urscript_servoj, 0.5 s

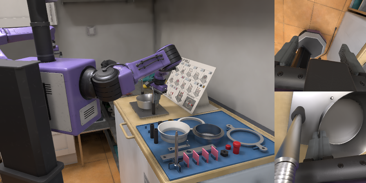R joints 107 35 50 73 105 68 -154, 620 -234 69, 8 19 -98, 36 91 21, 4. L joints 158 60 32 99 82 112 -148, 470 380 292, 0 0 -100, 70 -71 0, 94. Torso joints 688. Base. Camera -587 -645 567, 87 38 -32, 39 -92 -5
servoj([1.8647, 0.6120, 0.8678, 1.2665, 1.8255, 1.1845, -2.6883]) # right
rq_move(245) # right
servoj([2.7552, 1.0454, 0.5536, 1.7336, 1.4270, 1.9475, -2.5822]) # left
rq_move(0) # left
set_torso([0.688])
set_base([0.000, 0.000, 0.0000])

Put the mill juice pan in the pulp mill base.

servoj([1.8335, 0.6096, 0.8726, 1.2547, 1.8273, 1.1580, -2.6867]) # right
rq_move(255) # right
servoj([2.7542, 1.0450, 0.5540, 1.7330, 1.4274, 1.9470, -2.5821]) # left
set_base([0.000, 0.000, 0.0001])
